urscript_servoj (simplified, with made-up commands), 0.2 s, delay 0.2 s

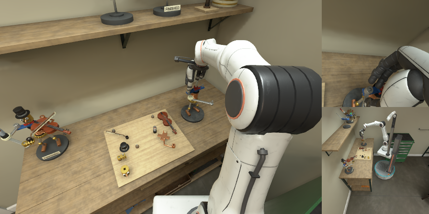R joints 3 15 95 -12 40 -2, 718 -10 291, -2 6 -100, 99 -16 -2, 33, tips 21 39 177, 34 93 178, 9 93 178, -14 57 94, -30 56 85. Torso joints 534. Base. Head 0 45. Camera 23 156 803, 71 0 -71, 0 -100 0
servoj([0.0479, 0.2556, 1.6626, -0.2151, 0.6966, -0.0297])
rq_move(194)
set_thumb([0.021, 0.039, 0.177])
set_index([0.034, 0.093, 0.178])
set_middle([0.009, 0.093, 0.178])
set_ring([-0.014, 0.057, 0.094])
set_little([-0.030, 0.056, 0.085])
set_torso([0.534])
set_base([0.000, 0.000, 0.0000])
set_head([-0.0010, 0.7866])

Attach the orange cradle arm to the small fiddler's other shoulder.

servoj([-0.0812, 0.1772, 1.7685, -0.7408, 0.8431, 0.7407])
set_middle([0.009, 0.094, 0.178])
set_little([-0.030, 0.055, 0.084])
